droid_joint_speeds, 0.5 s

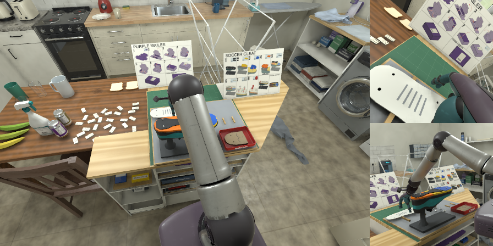R joints -2 61 -9 70 13 11 -3, 752 -33 54, 2 -1 -100, 99 -14 2, 96, tips 15 -12 123, 23 106 124, 6 106 125, -10 40 66, -21 39 60. Torso joints 781. Base. Camera 18 129 784, 62 -20 -76, -31 -95 0

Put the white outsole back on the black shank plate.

[0.01, 0.08, 0.01, -0.03, 0.00, -0.06, 0.00, 0.00, 0.000, 0.000, 0.000, 0.000, 0.000, 0.000, 0.000, 0.000, 0.000, 0.000, 0.000, 0.000, 0.000, 0.000, 0.000, 0.000, 0.000, 0.000, 0.000]
